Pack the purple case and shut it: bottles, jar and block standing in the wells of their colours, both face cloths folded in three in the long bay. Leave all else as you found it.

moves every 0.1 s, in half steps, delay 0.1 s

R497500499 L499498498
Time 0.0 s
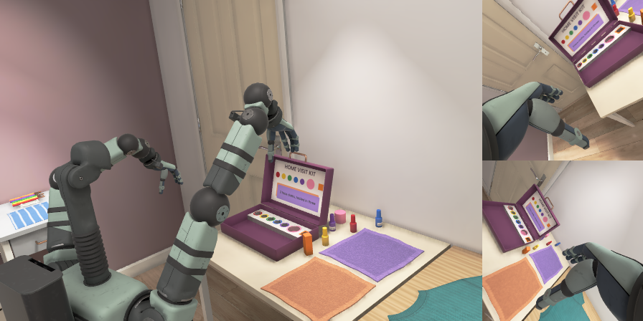C518 R518587520500600501560500580080t513490603i518589604m503590605r489590602e471597464 L421633601499600500440500420081t513510603i518411604m503411605r489410602e349600552

hold
Li501500500r500509501
L497500499m501500500r500536496
Li502500500m502500500r502553473
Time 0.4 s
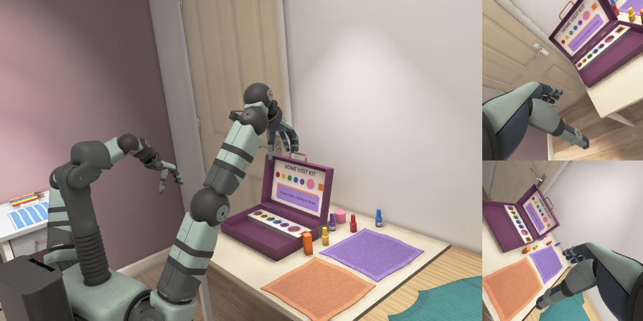C518 R518587520500600500560500580080t513490603i518589604m503590605r489590602e471597465 L422633601499600500440499420081t513510603i518411604m503411605r489416603e350600551

Lr502543457
Lr502519463
hold
Lr500501494
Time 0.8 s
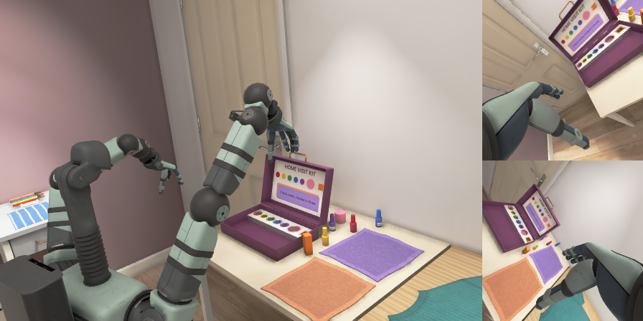C518 R518587520500600500560500580080t513490603i518589604m503590605r489590602e471597465 L421633601499600500440499420081t513510603i520411604m505411605r491467561e349600552

Lr500500496
hold
Ri501500500r500491501 Lr500499498
Rm501500500r500464495
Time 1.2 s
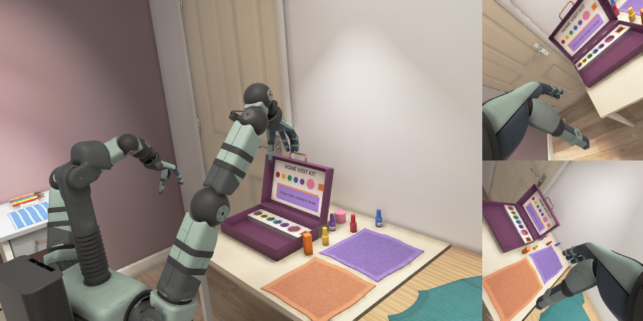C518 R518587520500600500560500580080t513490603i518589604m503590605r489590602e471597465 L421633601499600500440499420081t513511603i520411604m505411605r491467556e349600552

Ri502500500m502500500r502447472
Rr502458456
Rr502482465
Rr501497483
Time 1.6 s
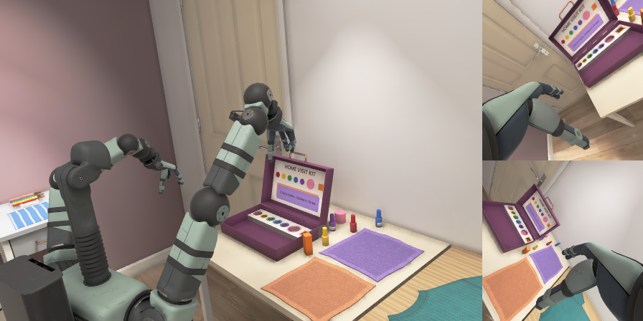C518 R518587520500600500560500580080t513490603i520589604m505590605r491534568e471597465 L421633601499600500440499420081t513511603i520411604m505411605r491466556e349600552

Rr500499494
Rr500500495
R499496496 L499496498
R499488496e501492502 L499488498e503490501
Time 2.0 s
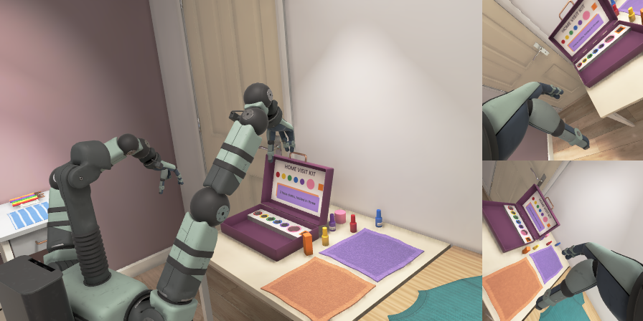C518 R518587520500600500560500580080t513489603i520589604m505590605r491534556e471597465 L422633601499600500440499420081t513511603i520411604m505411605r491466556e350600551

R497480499e499478498 L497478499e501478502
R497468497e500466500 L497468497e501468502
R497458497e504464505 L497460497e503462501
R497450499e507466515 L499452498e506458500
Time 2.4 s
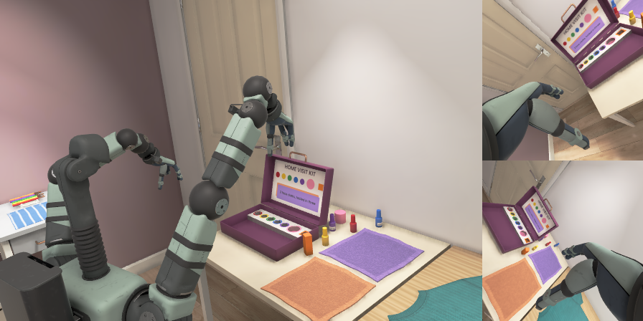C518 R518581519500600500560500580080t513489603i520589604m505590605r491534556e471593464 L421627601499600500440500420081t513511603i520411604m505411605r491466556e349595551

R497448499e513472525 L499446498e509454497
R499450498e512472523 L499450498e508456497
R499456498e503462509 L497454499e504458501
R497458499e501460502 L497456499e503460501
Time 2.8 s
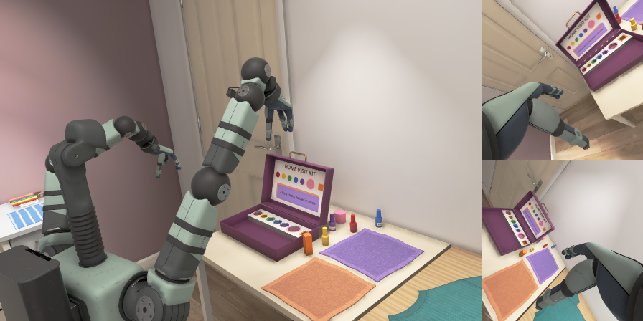C518 R518571520500600500560500580080t513489603i520589604m505590605r491534556e472586468 L422617601499600500440499420081t513511603i520411604m505411605r491466556e350586551

R497456497e502462506 L497456499e504460501
R497458497e500458500 L499460498e503460501
R497460499e500458500 L499460498e503460501
R497462497e502460499 L497460499e503462501
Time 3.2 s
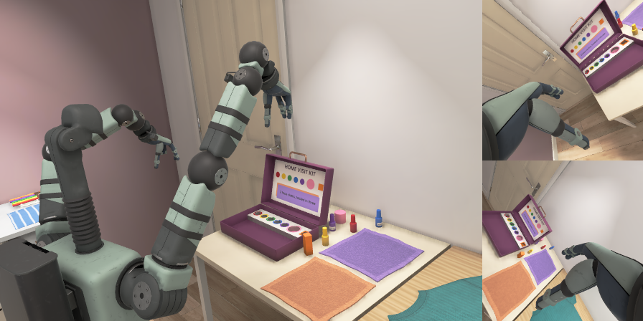C518 R518561520500600500560500580080t513489603i520589604m505590605r491534556e472577468 L422608601499600500440499420081t513511603i520411604m505411605r491466556e350577551

R497462497e501460497 L497460499e503462503
R499458496e503460501 L499458496e503460503
R499456496e502460506 L499456496e503458501
R497458499e502462506 L499456498e504458501
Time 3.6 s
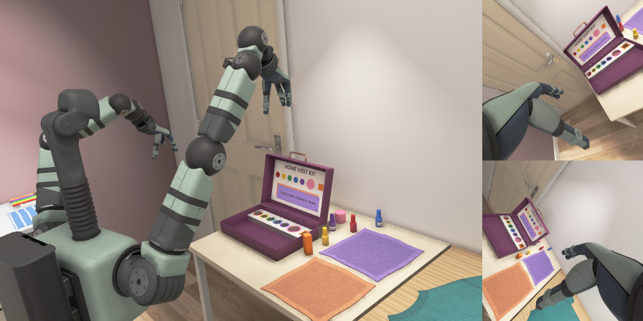C518 R518553519500600500560500580080t513489603i520589604m505590605r491534556e472568467 L421599601499600500440499420081t513511603i520411604m505411605r491466556e350568551

R497458499e501460504 L497458499e503460501
R497456499e502462506 L497456499e503458501
R497460497e499458498 L497458499e503460501
R497462497e499458498 L499460498e503460501
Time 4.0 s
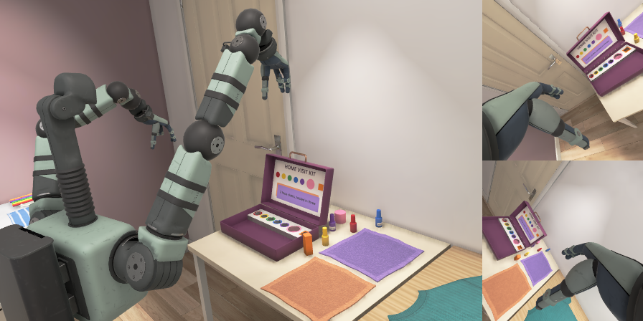C518 R518543520500600500560500580080t513489603i520589604m505590605r491534556e472559468 L421589601499600500440500420081t513511603i520411604m505411605r491466556e350559551

R497460497e503460501 L499460496e503460503
R497458497e504462505 L499456496e503460503
R497460497e499456496 L497460499e503460503
R497468499e492448482 L497468499e497462505
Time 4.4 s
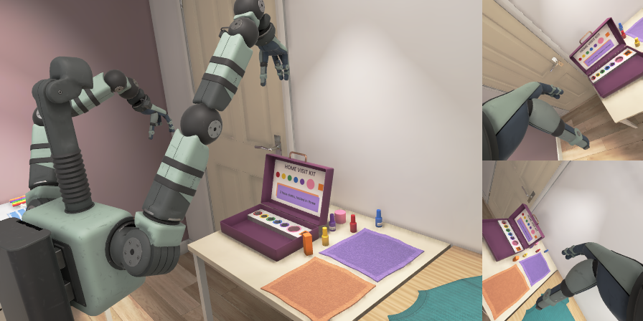C518 R518535520500600500560500580080t513489603i520589604m505590605r491534556e472550468 L422581601499600500440500420081t513511603i520411604m505411605r491466556e350550551

R497478497e492458482 L497478499e498472507
R496488495e498482494 L497488497e501488504
R499498496
hold
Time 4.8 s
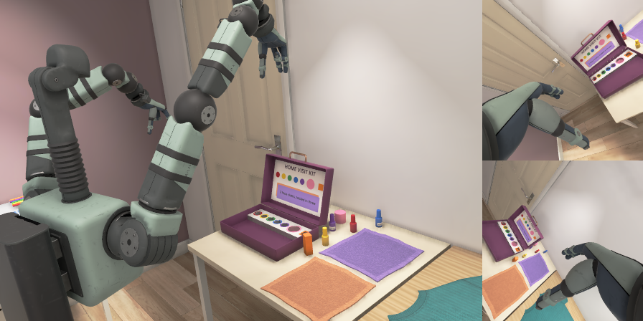C518 R518531519500600500560500580080t513489603i520589604m505590605r491534556e471541464 L421577601499600500440500420081t513511603i520411604m505411605r491466556e349544552

hold
hold
hold
L498504501
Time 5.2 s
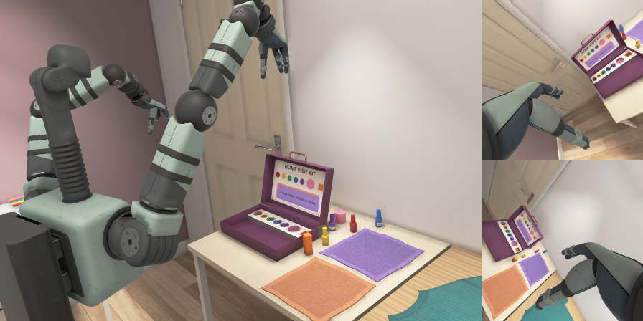C518 R518531520500600500560500580080t513489603i520589604m505590605r491534556e471541464 L421577601499600500440499420081t513511603i520411604m505411605r491466556e349544551

L501524515505500503500
L504558537511498507500e507510515
R498500501 L506596551514498510500e508514518
L505632553514500510500e509520527
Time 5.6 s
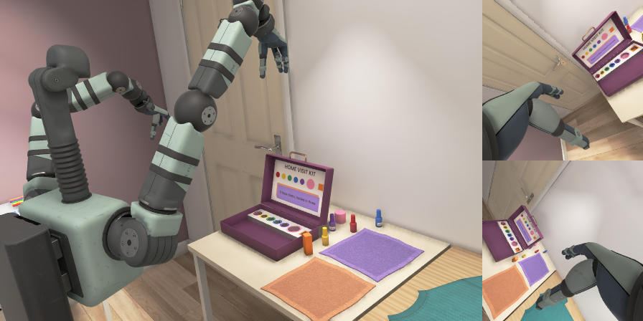C518 R518531519500600501560500580080t513489603i520589604m505590605r491534556e471542465 L422589608495600506441502420081t513511603i520411604m505411605r491466556e350546554

L498660543511504507500e506524532
L488678521e503528535
L478682492497504497500e503530535
L470672468490502491500e502530531
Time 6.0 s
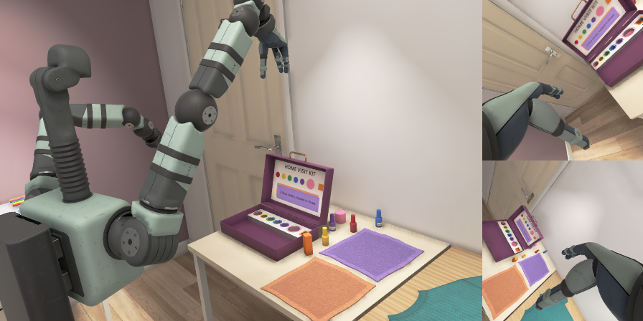C518 R518531520500600500560500580080t513489603i520589604m505590605r491534556e471541464 L421621615491599511439503421081t513511603i520411604m505411605r491466556e350550559

L468644454487498487500e500528525
L469608451485496488500e501522521
L476568461489496491500e501516515
L489530480494498496500e501508508
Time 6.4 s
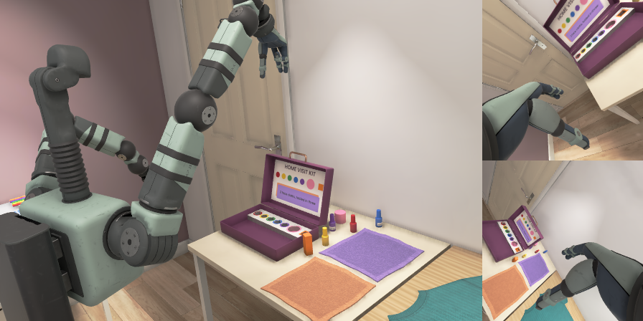C518 R518531520500600500560500580080t513489603i520589604m505590605r491534556e471541464 L414651605499600501440500420081t513511603i520411604m505411605r491466556e350556565

Le503504503
hold
hold
hold
hold
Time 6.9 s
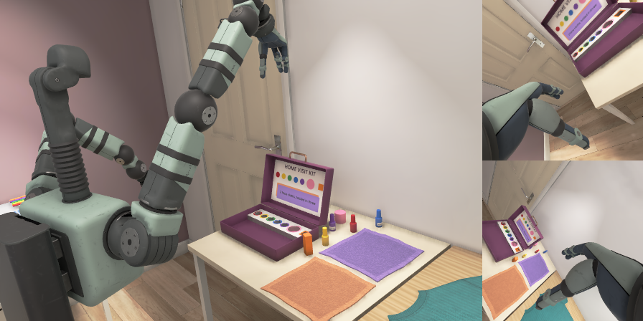C518 R518531520500600500560500580080t513489603i520589604m505590605r491534556e471541464 L414652605500600500440500420081t513511603i520411604m505411605r491466556e350556565

L497496497
hold
hold
L499498496
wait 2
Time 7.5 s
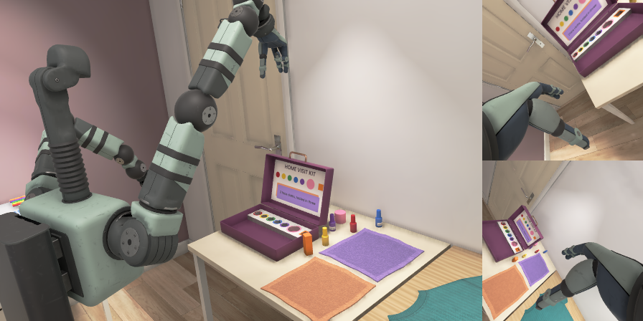C518 R518531520500600500560500580080t513489603i520589604m505590605r491534556e471541464 L414652604500600500440500420081t513511603i520411604m505411605r491466556e350556565

R497502499
R499506503500498500500
R501514515500492500500
R501528527499486503500e503504508
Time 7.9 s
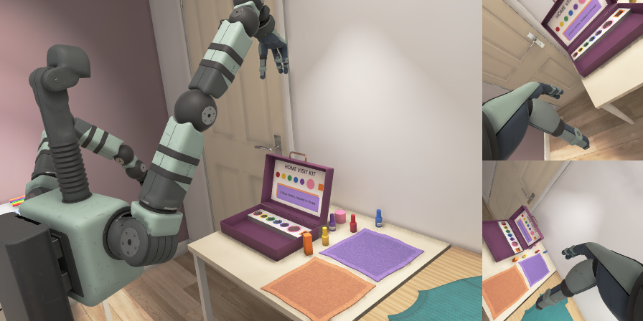C518 R518532521500600500559500581080t513489603i520589604m505590605r491534556e471541464 L414652604500600500440500420081t513511603i520411604m505411605r491466556e350556565

R501542542499482504500e500502506
R500554551499480504500e501502508
R501568559499476503500e502506512
R498582564499472503500e503506514
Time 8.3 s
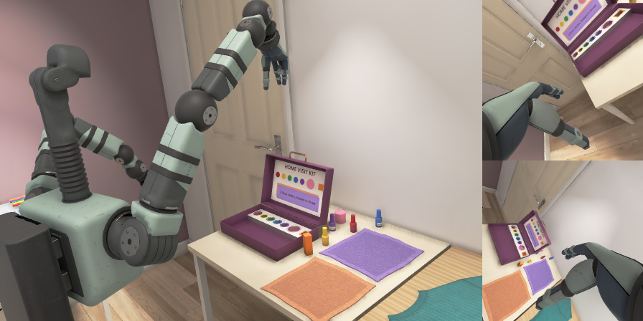C518 R519544532497600499545502589080t513489603i520589604m505590605r491534556e471542466 L414652604500600500440500420081t513511603i520411604m505411605r491466556e350556565

R493596568499472503500e503506514
R486610566498472501500e503506516
R479624562497470499500e503508516
R474634555495470497500e504510518
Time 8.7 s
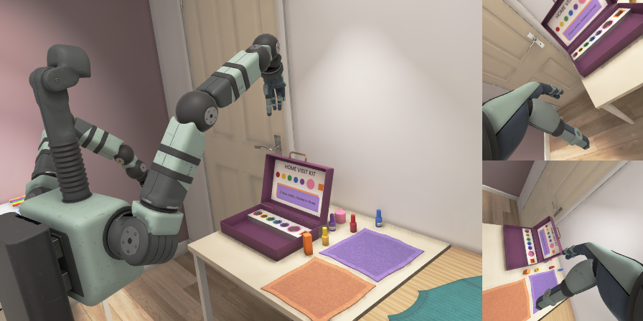C518 R516567547497600496525505597080t513489603i520589604m505590605r491534556e471543469 L414652604500600500440500420081t513511603i520411604m505411605r491466556e350556565

R467644547494472496500e506510519
R458652539496476495500e508512518
R452660533499480496500e513516521 L499498498
R443664525499486498500e520520523
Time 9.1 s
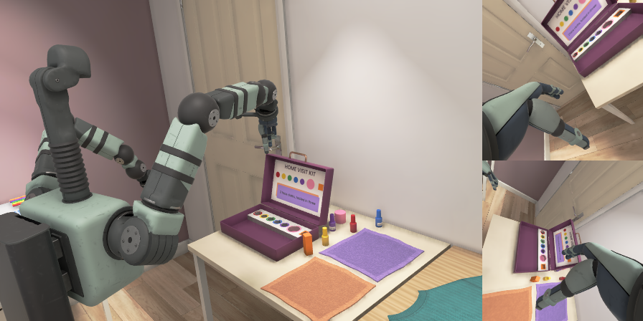C518 R508600557501600492507508599080t513489603i520589604m505590605r491534556e472545472 L414652604500600500440500420081t513511603i520411604m505411605r491466556e350556565

R437658519503496501500e525526523
R434642510e527528523
R434624503505506503500e528530520
R435604496507508502500e527530518
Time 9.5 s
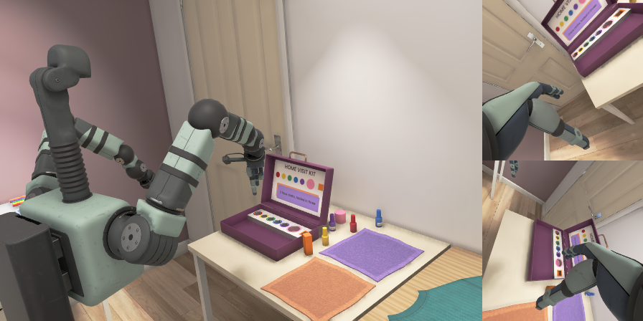C518 R496629560500600493505507600080t513489603i520589604m505590605r491534556e476548475 L414652605500600500440500420081t513511603i520411604m505411605r491466556e350556565

R438586491506506500500e527530516
R446566489506506500500e523526513
R454552488506504500500e519524513
R462538487504504499500e514520510
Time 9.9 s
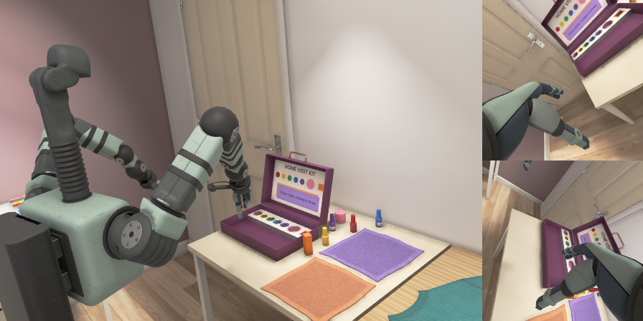C518 R483648558500600498510502599080t513489603i520589604m505590605r491534556e482555478 L414652604500600500440500420081t513511603i520411604m505411605r491466556e350556565

R473526488504502499500e511516507
R482516491e508512506
R490508495
hold
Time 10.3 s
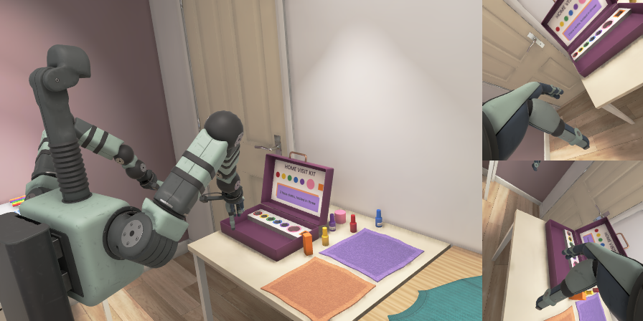C518 R478652557500600500511500599080t513489603i520589604m505590605r491534556e483557479 L414652604500600500440500420081t513511603i520411604m505411605r491466556e350556565

hold
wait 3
R499496496
hold
hold
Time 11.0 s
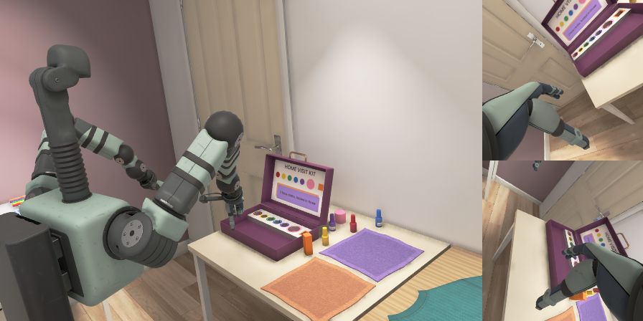C518 R478652557500600500511500599080t513489603i520589604m505590605r491534556e483557479 L414652604500600500440500420081t513511603i520411604m505411605r491466556e350556565

hold
B501500498
B504502491
B509504481
R502500499 B515506470
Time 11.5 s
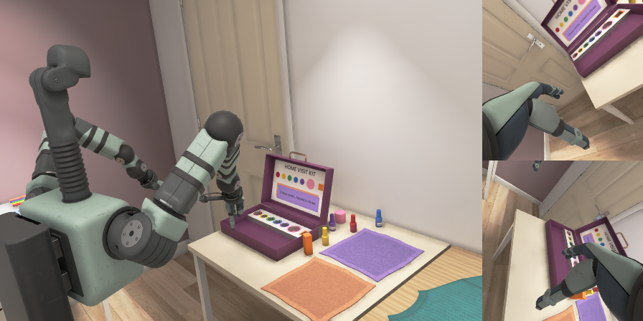C518 R479651556500600500512500599080t513489603i520589604m505590605r491534556e483557479 L415651605500600500440500420081t513511603i520411604m505411605r491466556e351556566

B520508460
B524510451
B529511443
B532512436
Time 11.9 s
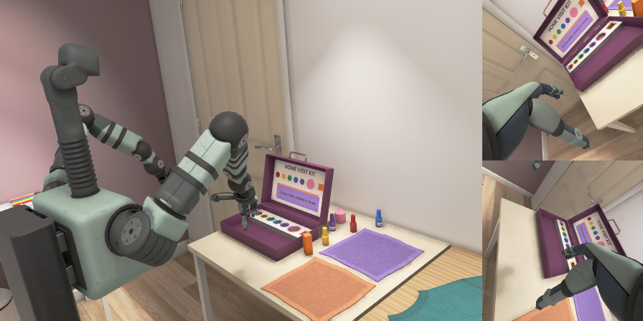C518 R492652553500600500523500597080t513489603i520589604m505590605r491534556e487557476 L434652609500600500431500428081t513511603i520411604m505411605r491466556e366556578

B535513429
B537514424
B539515421
B540515420
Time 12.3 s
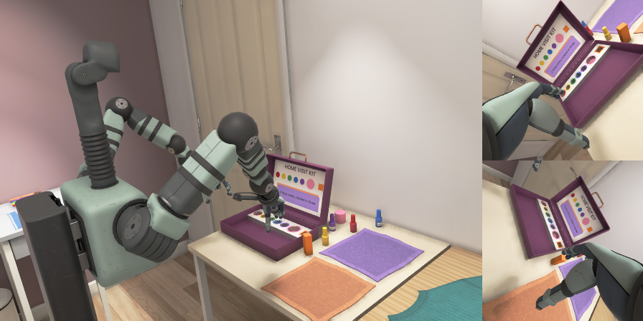C518 R516652543500600500546500589080t513489603i520589604m505590605r491534556e493557467 L472652610500600500416500446081t513511603i520411604m505411605r491466556e403556598

B540514420
B539514421
B538514423
B536513428
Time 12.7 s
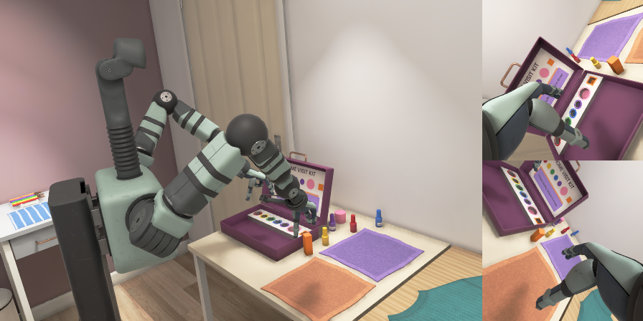C518 R537652526500600500566500576080t513489603i520589604m505590605r491534556e497557458 L511652602500600500405500468081t513511603i520411604m505411605r491466556e440556606

B533512434
B529512441
B525510448
B521508457
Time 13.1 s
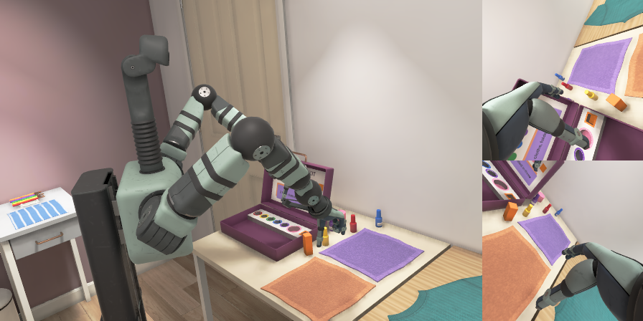C518 R550652512500600500578500563080t513489603i520589604m505590605r491534556e498557453 L537652591500600500401500485081t513511603i520411604m505411605r491466556e464556608

B516507467
B511505478
B506503488
hold
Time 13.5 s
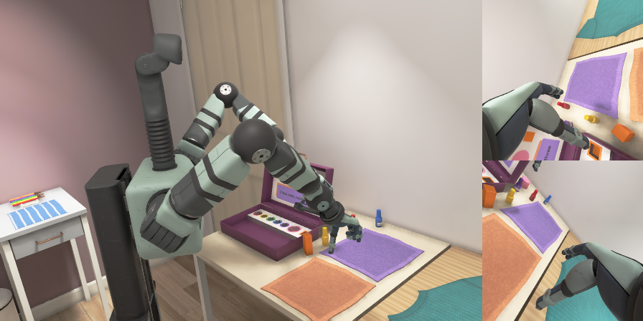C518 R556652501500600500584500554080t513489603i520589604m505590605r491534556e499557448 L552652581500600500400500496081t513511603i520411604m505411605r491466556e481556606

hold
hold
hold
hold
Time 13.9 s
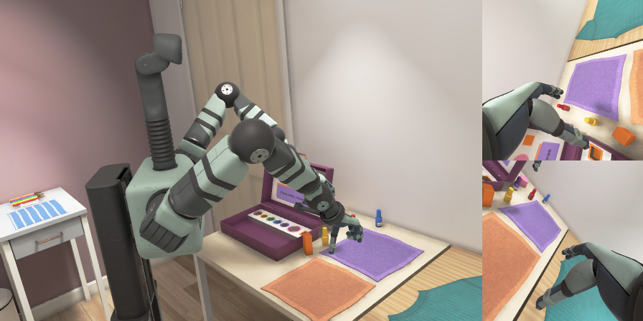C518 R556651501500600500584500554080t513489603i520589604m505590605r491534556e499557448 L552651581500600500400500496081t513511603i520411604m505411605r491466556e481556606

L518512511500488500500t500498501i500504501m500502500
L539524523500476500500t500495501i500508501m500505500
L563538536500462500500t500492501i500510501m500508500
L583548546500450500500t500490501i500510500m500510500
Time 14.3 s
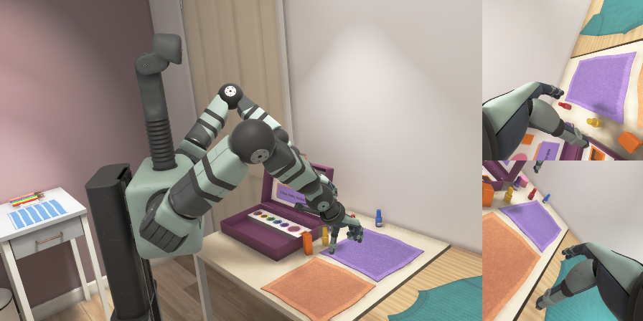C518 R556652501500600500584500554080t513489603i520589604m505590605r491534556e499557448 L557654583500600500401500487081t513508604i520416605m505413605r491466556e485558604

L591554552502444499500t500490500i500510500m500511500
L592556555502444499500t500490500i500511500m500511500
L583552565502448499500t500489500i500511500m500511500
L572546571502454499500t500489500i500504500m500511500
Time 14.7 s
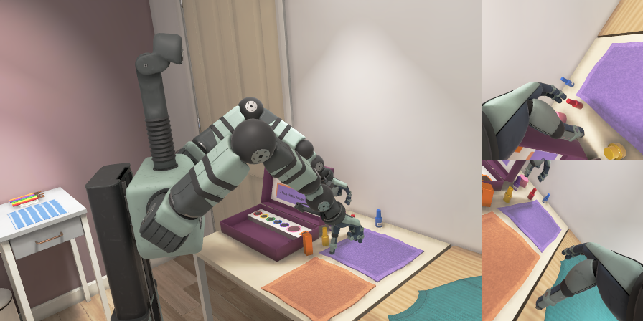C518 R556652501500600500584500554080t513489603i520589604m505590605r491534556e499557448 L576666594500600500413500450056t513496605i520429606m505426605r491466556e502572594

L550536561502466499500t500491500i500504500m500505500
L529528543500480500500t500497500i500503500m500505500
L512514523499490498500t500501500i500501500m500501500
Lt500495499i500504499m500504499r500500499
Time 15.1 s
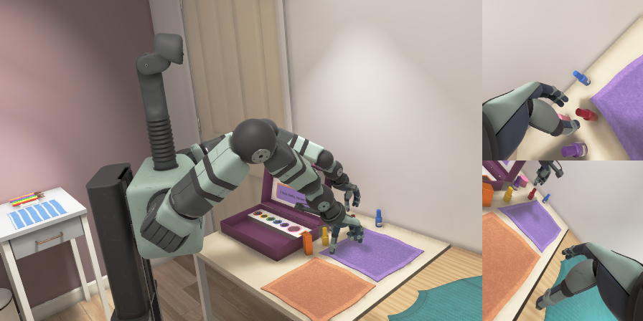C518 R556652501500600500584500554080t513489603i520589604m505590605r491534556e499557448 L588675606499600500429499430037t513485605i520436606m505435605r491466556e510589588

Lt500499500i500501500m500501500r501500500
Lt500497500i500502500m500502500
L497500499502500499500
L499516496t500496500i500504500m500504500
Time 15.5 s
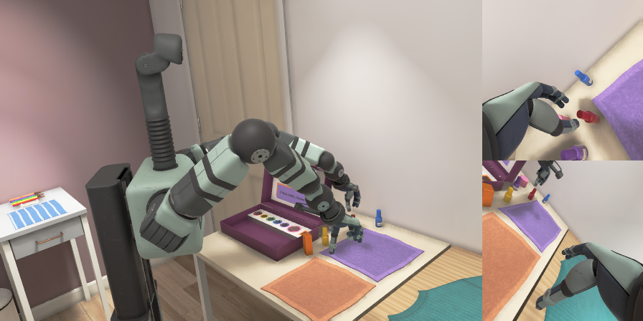C518 R556652501500600500584500554080t513489603i520589604m505590605r491534556e499557448 L588675607500600500430500429033t513483605i520438605m505438605r492466556e510590588

L498532494i500502500m500502500r499500500
L499540496t500499500
L499538498t500499500i500501500
L496534499t500494498i500504499m500503499r500500499
